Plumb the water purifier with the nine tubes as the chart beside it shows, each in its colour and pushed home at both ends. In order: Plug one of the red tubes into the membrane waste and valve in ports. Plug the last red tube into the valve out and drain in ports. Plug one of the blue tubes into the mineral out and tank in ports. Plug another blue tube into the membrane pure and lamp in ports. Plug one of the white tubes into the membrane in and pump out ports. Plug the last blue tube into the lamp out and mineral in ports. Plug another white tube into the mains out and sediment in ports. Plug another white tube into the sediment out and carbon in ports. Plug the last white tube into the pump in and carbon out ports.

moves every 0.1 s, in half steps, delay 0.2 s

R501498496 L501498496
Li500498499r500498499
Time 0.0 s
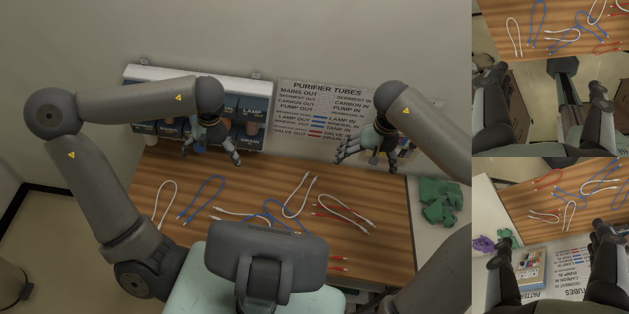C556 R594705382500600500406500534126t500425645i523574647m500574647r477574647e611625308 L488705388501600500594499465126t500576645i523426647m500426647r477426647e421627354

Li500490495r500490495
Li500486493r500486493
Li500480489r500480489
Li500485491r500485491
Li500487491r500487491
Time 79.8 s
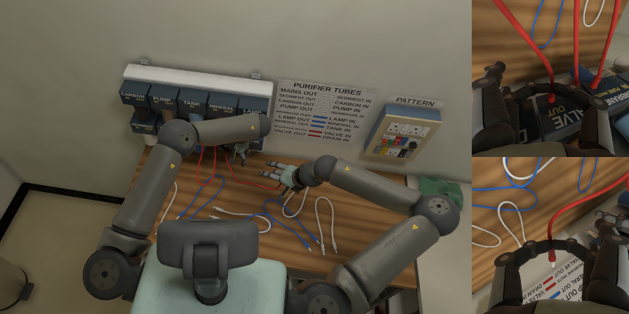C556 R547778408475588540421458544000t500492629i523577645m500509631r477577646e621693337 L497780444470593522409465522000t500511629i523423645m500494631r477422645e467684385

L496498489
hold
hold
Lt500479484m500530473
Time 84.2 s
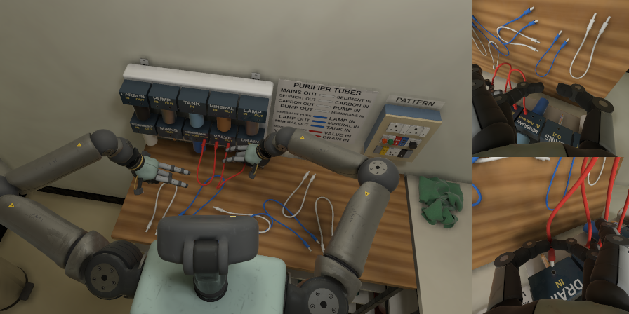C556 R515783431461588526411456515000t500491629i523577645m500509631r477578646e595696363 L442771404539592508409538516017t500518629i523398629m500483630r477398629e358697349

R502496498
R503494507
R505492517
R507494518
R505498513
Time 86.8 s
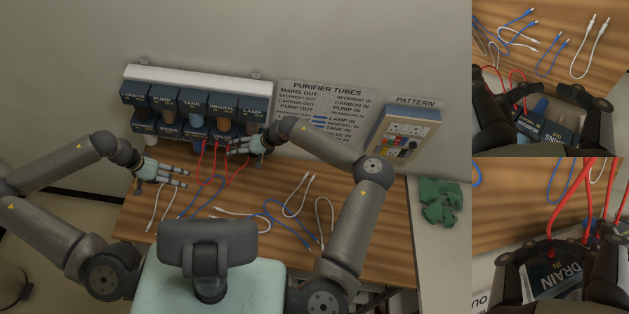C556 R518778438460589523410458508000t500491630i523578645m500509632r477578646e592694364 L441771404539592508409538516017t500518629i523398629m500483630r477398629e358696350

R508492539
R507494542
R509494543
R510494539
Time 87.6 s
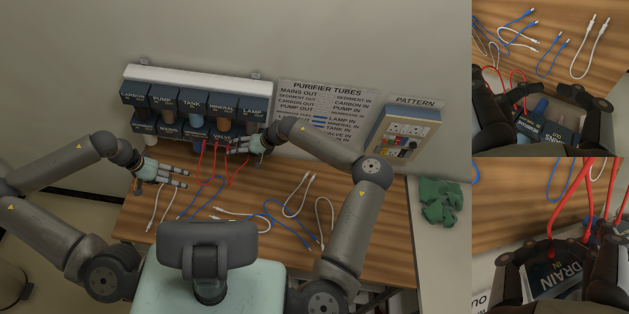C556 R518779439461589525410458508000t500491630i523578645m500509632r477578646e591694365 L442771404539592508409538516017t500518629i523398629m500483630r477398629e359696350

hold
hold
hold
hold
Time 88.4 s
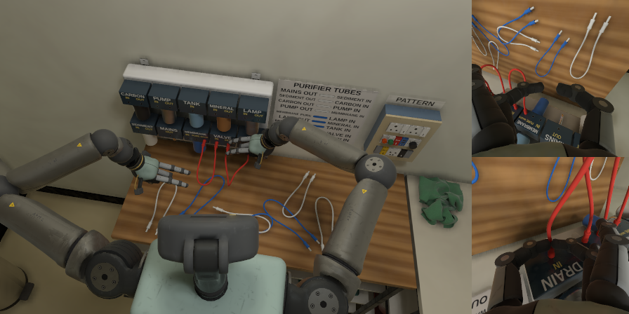C556 R518779439461588525410457508000t500491630i523578645m500509632r477578646e593694364 L442771404539592508409538516017t500518629i523398629m500483630r477398629e358697349

Rt500522481m500467470
Rt500518484i500503498m500471475r500504498
Rt500507492i500513493m500485488r500513493
Rt500496498i500518489m500501497r500519489
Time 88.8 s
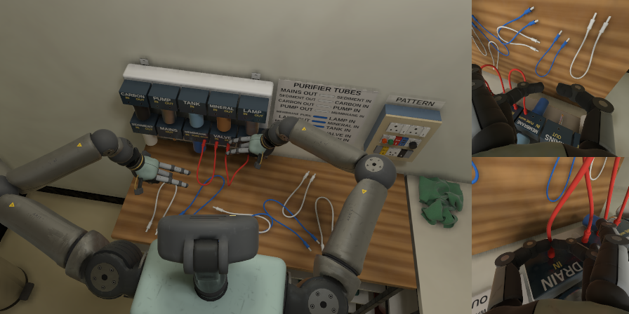C556 R518779439461588525410457508000t500491630i523578645m500509632r477578645e593694364 L442771404539592508409538516017t500518629i523398629m500483630r477398629e358697349

Rt500493498i500515491m500506498
Rt500493499i500512492m500507499r500511492
R503498496i500508493r500507494
Rt500498500i500505495m500502500r500506495
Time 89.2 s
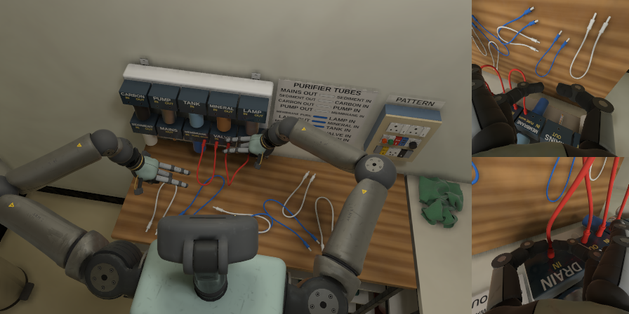C556 R518779439461588525410458508007t500487629i523596635m500511630r477596635e593693364 L442771404539592508409538516017t500518629i523398629m500483630r477398629e358697349

Ri500503497
R507482487502500500500t500498500m500502500
R514460472
R525436460
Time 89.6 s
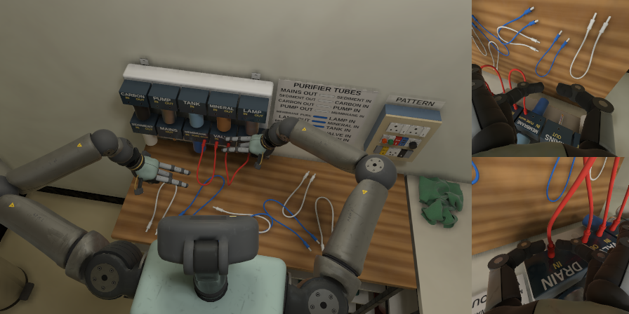C556 R518779438461588525410458508014t500484628i523602629m500515630r477602630e593693364 L442771404539592508409538516017t500518629i523398629m500483630r477398629e358697349

R533422452
R542428445
R552446437498500500500e550470445
R563474433496500499500e553484442
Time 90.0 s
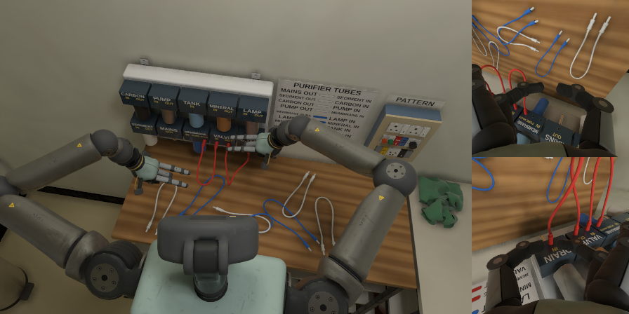C556 R524764430461588527410457508017t500482628i523603629m500517630r477602629e601687357 L442771404539592508409538516017t500518629i523398629m500483630r477398629e358697349

R570498431496500499500e555500440
R574514432494502499500
R574518432
R574520430496502497500
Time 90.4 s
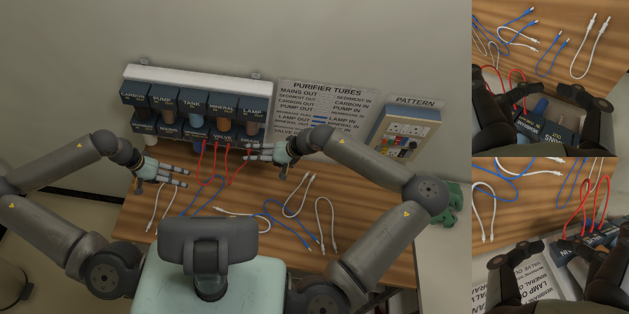C556 R538761415461589525410458509017t500482628i523603629m500517630r477602629e614684343 L442771404539592508409538516017t500518629i523398629m500483630r477398629e358697349

R574520430496502497500
R572518431495502497500
R574518432e536520426
R574518432496500497500
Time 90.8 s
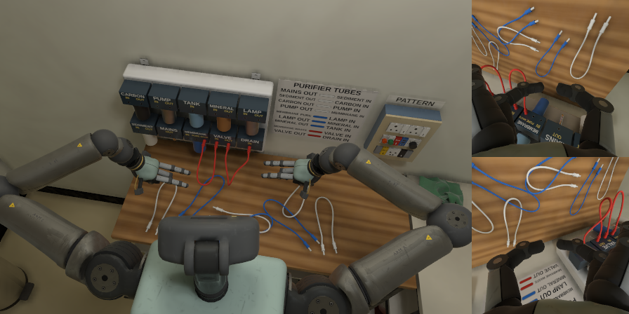C556 R554765400463590523409459512017t500482628i523603629m500517630r477602629e626689327 L442771404539592508409538516017t500518629i523398629m500483630r477398629e358697349

R572518431496502497500
R559516441495502497500
R544512458
R523506478
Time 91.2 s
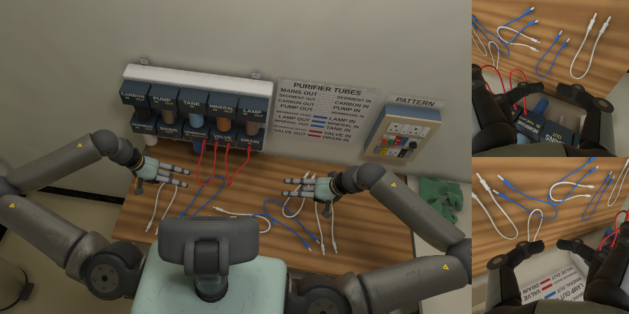C556 R570770386464591521409461514017t500482628i523603629m500517630r477602629e634696309 L442771404539592508409538516017t500518629i523398629m500483630r477398629e358697349

R508502491
hold
R498498498
hold
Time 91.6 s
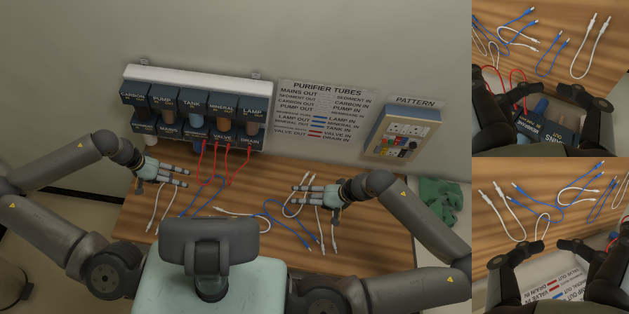C556 R574771382465591520409462514017t500482628i523603629m500517630r477602629e636699302 L442771404539592508409538516017t500518629i523398629m500483630r477398629e358696350

hold
hold
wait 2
R496500501
hold
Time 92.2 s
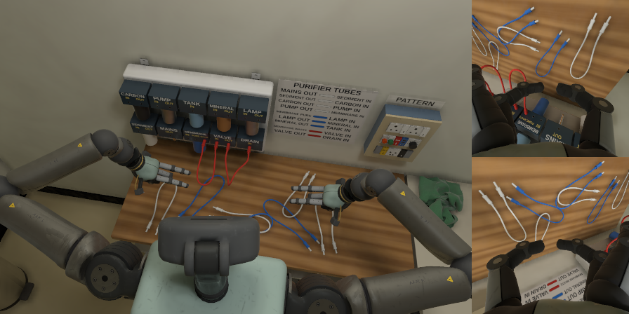C556 R574771382465592520409462514017t500482628i523603629m500517630r477602629e636699302 L442771404539592508409538516017t500518629i523398629m500483630r477398629e358697350

hold
hold
B501501500
B501508500
B500521500
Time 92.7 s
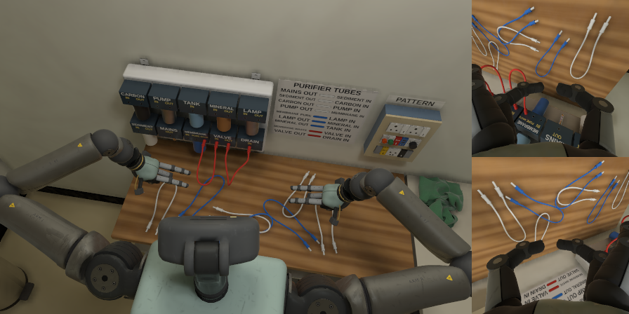C556 R574771382465592520409462514017t500482628i523603629m500517630r477602629e636699303 L442771404539592508409538516017t500518629i523398629m500483630r477398629e358697350

B500536500
B500547501
B500555501
B500559501
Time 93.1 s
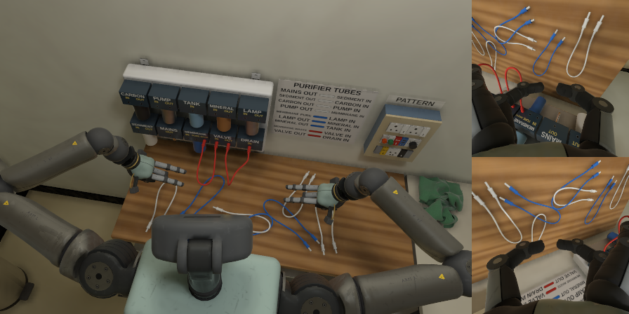C556 R567772383464591520409461515017t500482628i523603629m500517630r477602629e627699305 L435771406538592508408537516017t500518629i523398629m500483630r477398629e350697351

B500558500
R507500497 B500552500
B500543500
B500530501
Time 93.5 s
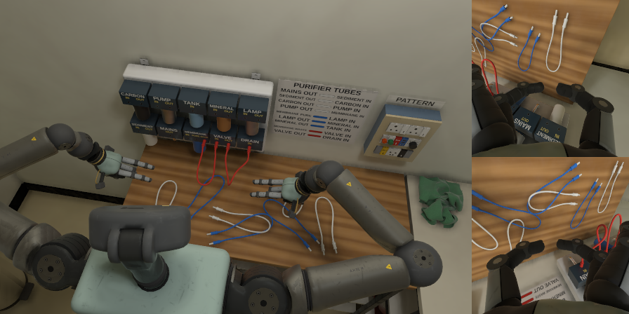C556 R540771388465592520408462514017t500482628i523603629m500517630r477602629e603699309 L408771410539592508409538515017t500518629i523398629m500483630r477398629e325697355

B500516501
hold
hold
hold
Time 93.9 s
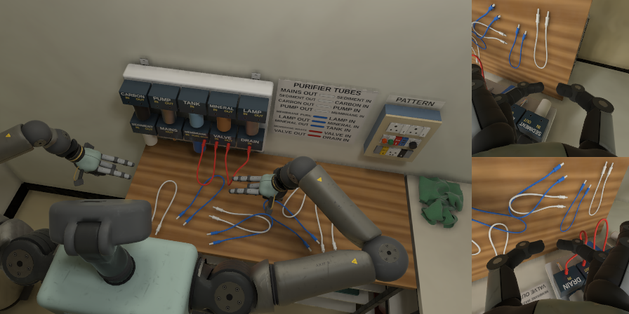C556 R525771391466592520408463514017t500482628i523603629m500517630r477602629e588699311 L393771412540591508409538515017t500518629i523398629m500483630r477398629e311696357

hold
hold
hold
hold
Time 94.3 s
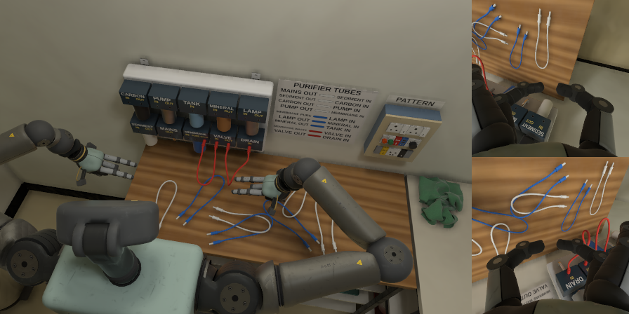C556 R528771390465591520409462514017t500482628i523603629m500517630r477602629e589699311 L396771412539592508409537515017t500518629i523398629m500483630r477398629e311697357

hold
hold
R483494503502490500500
R460490508504480501500
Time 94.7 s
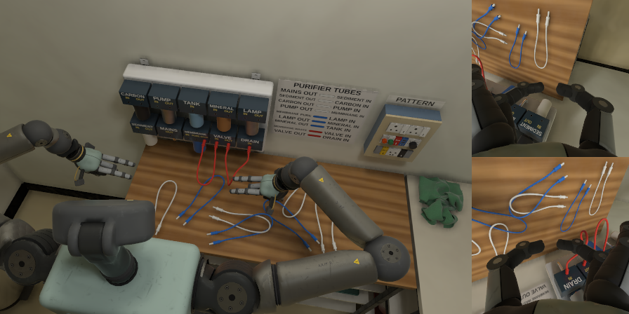C556 R526771391465592520409462514017t500482628i523603629m500517630r477602629e589699312 L394771412539592508409538515017t500518629i523398629m500483630r477398629e311697357

R440486512504472499500
R432484514504466499500
R427482515506462499500
R427484515506462501500e470468565
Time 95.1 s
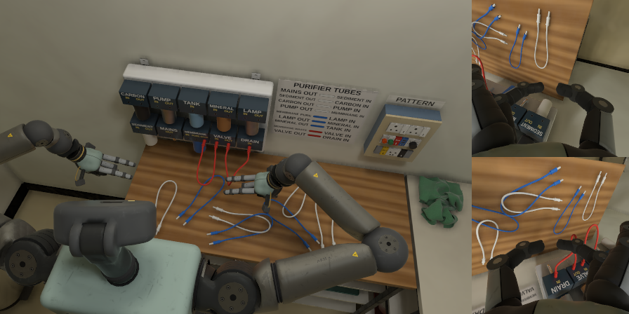C556 R519769392463591517407462501017t500482628i523603629m500517630r477602629e587696318 L395771412539592508409538515017t500518629i523398629m500483630r477398629e311696357

R429482516506464501500e466468564
R429482516508462502500e465472562
R430486514506462501500
R432488514506464499500
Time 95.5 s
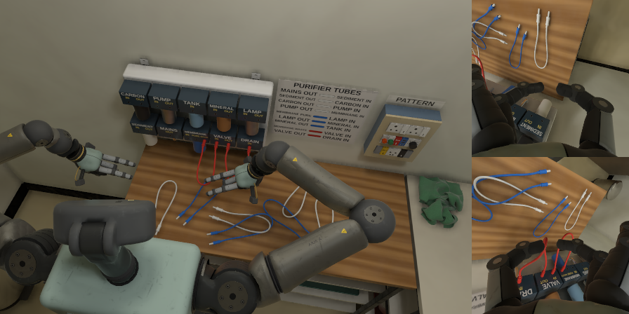C556 R503766396459591510411463473017t500482628i523603629m500517630r477602629e581689332 L395771412539592508409538515017t500518629i523398629m500483630r477398629e311696357

R436494513506464499500
R439498510506462501500
R443502510508462502500
R447508509506464501500e451488551
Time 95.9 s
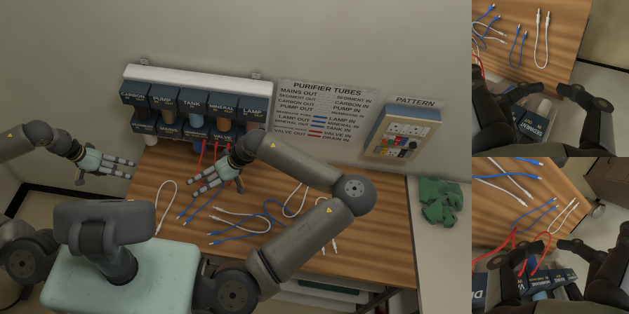C556 R488764399458591501423465447017t500482628i523603629m500517630r477602629e571684345 L394771412539592508409538515017t500518629i523398629m500483630r477398629e311697357

R448512505506464501500e447486548
R450512506506462499500e449492547
R452514506508462500500e445496546
R452514506506464501500
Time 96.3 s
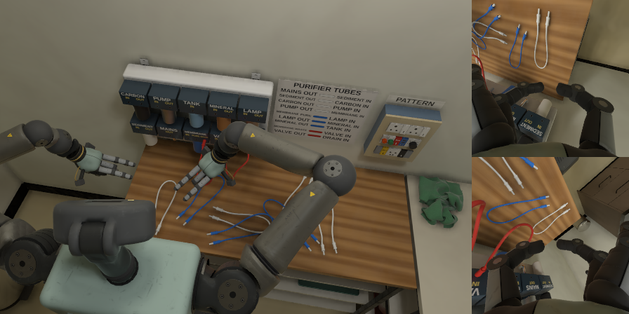C556 R475765402458591493441467426017t500482628i523603629m500517630r477602629e561681356 L394771412539592508409538515017t500518629i523398629m500483630r477398629e311697357

R452514504506464501500
R452516504506464499500
R452516504506464499500
R452516506508464502500
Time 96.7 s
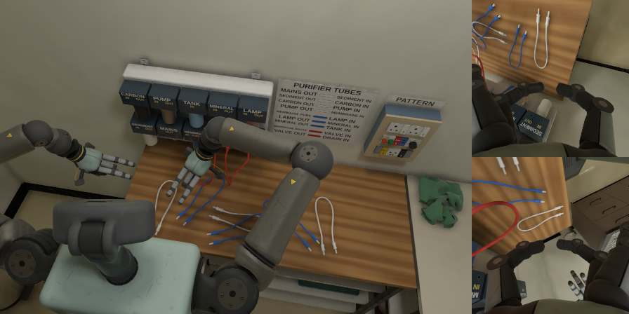C556 R464769403461591486465471411017t500482628i523603629m500517630r477602629e549681366 L394771412539592508409538515017t500518629i523398629m500483630r477398629e311697357

R450516506508462502500
R452514504506462499500
R452514504506464499500
R452516504506464499500
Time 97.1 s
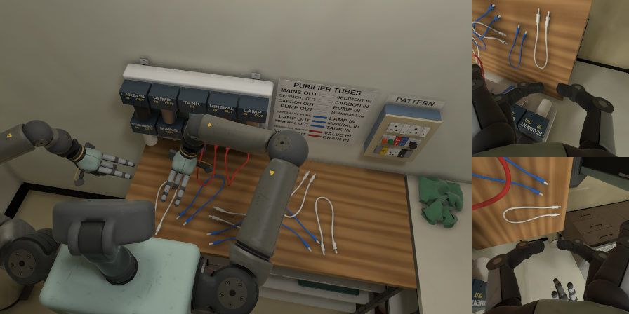C556 R453773405466592480492476403017t500482628i523603629m500517630r477602629e534680373 L394771412539592508409538515017t500518629i523398629m500483630r477398629e311697357

R454518505506464501500
R458520504506464501500
R467526501508464500500e427500509
R476534499508464500500e433502506
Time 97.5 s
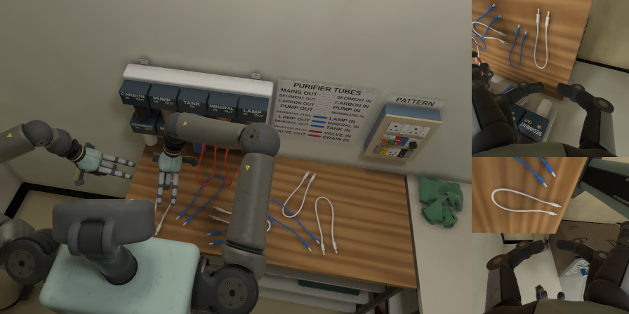C556 R442777407473593474520479404017t500482628i523603629m500517630r477602629e518680378 L394771412539592508409538515017t500518629i523398629m500483630r477398629e311696357

R486544497506462501500
R499554496506462501500
R514566493508464500500
R527576489508464500500e480534510
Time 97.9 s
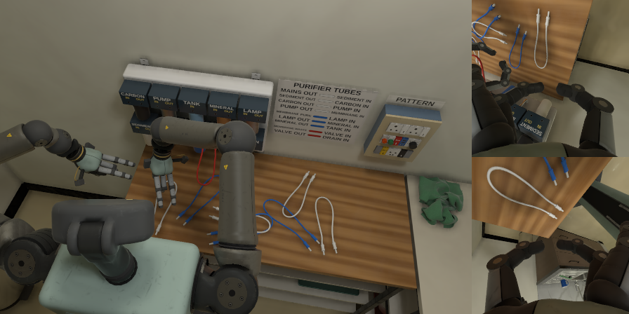C556 R436785407481594472547484413017t500482628i523603629m500517630r477602629e504681380 L394771412539592508409538515017t500518629i523398629m500483630r477398629e311696357

R533580487506464501500e493552515
R537582487506464501500e500570518
R550582496506466499500e513576517
R561576501506472499500e522564511
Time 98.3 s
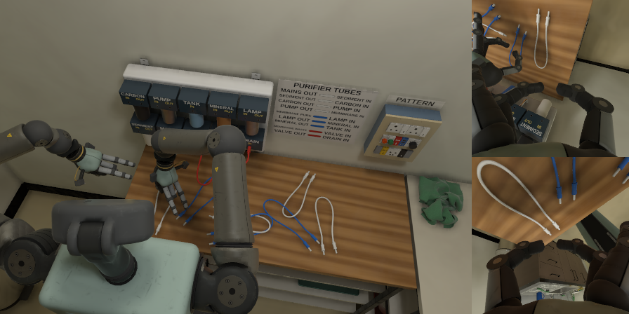C556 R441801406489595472569487429017t500482628i523603629m500517630r477602629e499689382 L394771412539592508409538515017t500518629i523398629m500483630r477398629e311696357

R558554504504482499500e525544507
R548528506e526532503
R528510504
R512504501
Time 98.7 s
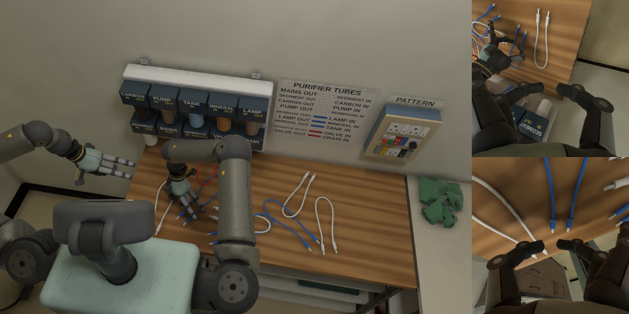C556 R453817406495596474582489444017t500482628i523603629m500517630r477602629e504702385 L394771412539592508409538515017t500518629i523398629m500483630r477398629e311696357

hold
hold
hold
hold
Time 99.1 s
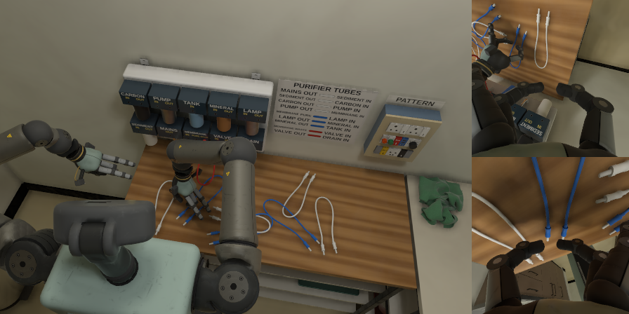C556 R456819407495596474583489445017t500482628i523603629m500517630r477602629e507704385 L394771412539592508409538515017t500518629i523398629m500483630r477398629e311697357

hold
hold
R501498496
R503498495
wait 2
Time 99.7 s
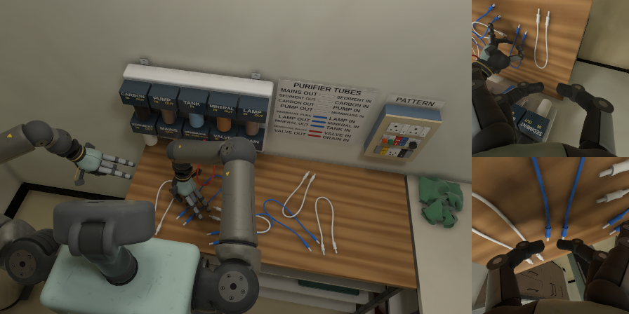C556 R456819407495596474583489445017t500482628i523603629m500517630r477602629e507704385 L394771412539592508409538515017t500518629i523398629m500483630r477398629e311697357

hold
R500522490
R498542481500498502500
R499532485
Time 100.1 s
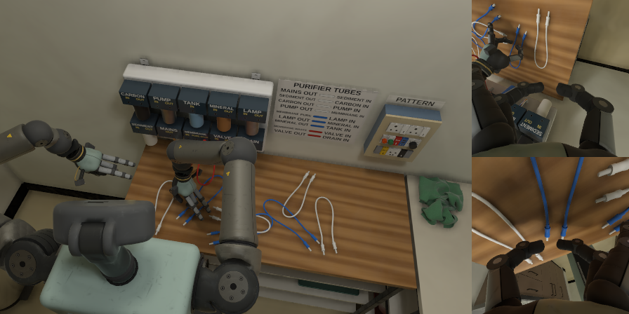C556 R456819407495596474583489445017t500482628i523603629m500517630r477602629e507704385 L394771412539592508409538515017t500518629i523398629m500483630r477398629e311697357

R501510494
R503500496502500500500
hold
hold
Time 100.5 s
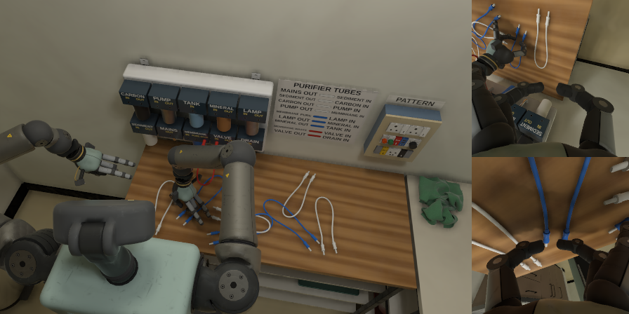C556 R456825405495596474583490446017t500482628i523603629m500517630r477602629e507708385 L394771412539592508409538515017t500518629i523398629m500483630r477398629e311697357

hold
R500510498e496518501
R500522498500500498500e493534503
R500530498e490538498
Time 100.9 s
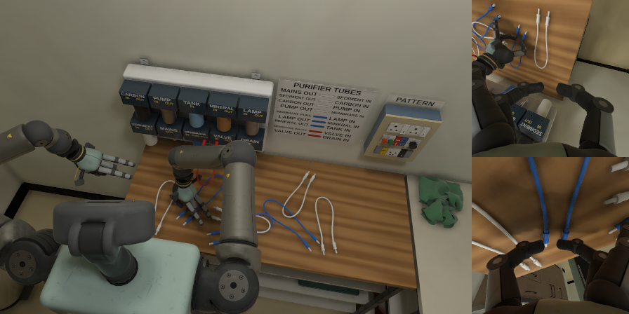C556 R456825404495596474583490445017t500482628i523603629m500517630r477602629e507708385 L394771412539592508409538515017t500518629i523398629m500483630r477398629e311697357

R500530498
R500520498
R501516496
hold
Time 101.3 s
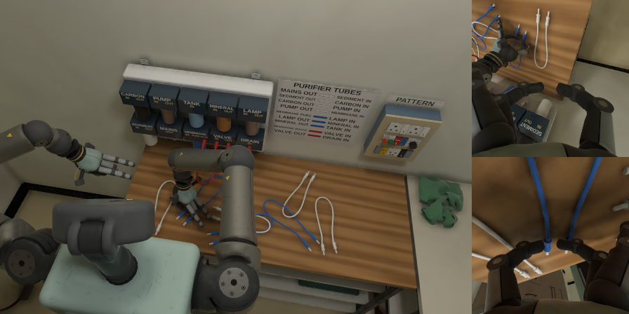C556 R456831405496596474583489446017t500482628i523603629m500517630r477602629e506714385 L394771412539592508409538515017t500518629i523398629m500483630r477398629e311696357

R503500496
R503500496t500502501m500499500
Rt500505501m500495500
hold
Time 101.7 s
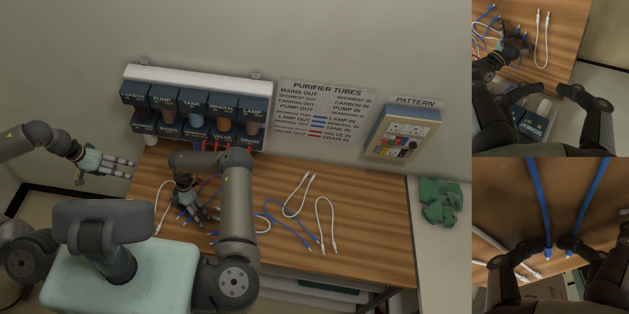C556 R456833404496597474583489446017t500482628i523603629m500517630r477602629e505716385 L394771412539592508409538515017t500518629i523398629m500483630r477398629e311696357

Rt500504500m500495500
Rt500503500m500495500
Rt500503500m500495500
Rt500501498i500499501m500495497
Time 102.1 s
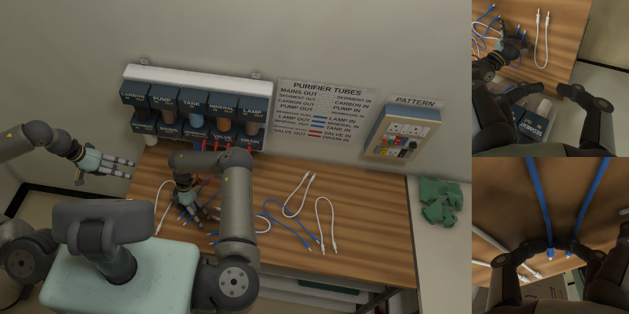C556 R456833405495597474583489446008t500487629i523603629m500512630r477602629e505716385 L394771412539592508409538515017t500518629i523398629m500483630r477398629e311696357

Rt500510493i500497503m500482488r500497502
Rt500517488i500495504m500472478r500494505
Rt500516490i500494505m500475481r500492507
Rt500513492i500494505m500479485r500493505
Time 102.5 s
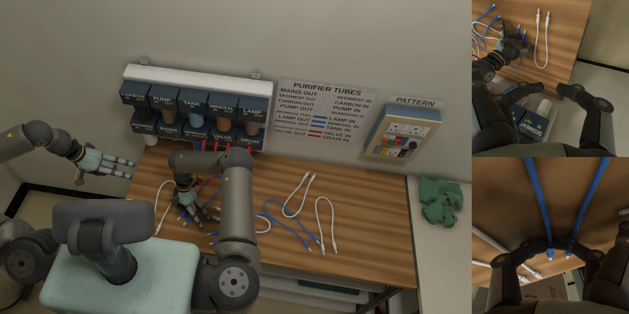C556 R456833404496597474583489446006t500487628i523601630m500510631r477600632e505716385 L394771412539592508409538515017t500518629i523398629m500483630r477398629e311696357

Rt500512493i500494505m500482488r500494504
Rt500509495i500493505m500486492r500495503
Ri500493504r500494504
Ri500493504r500494503
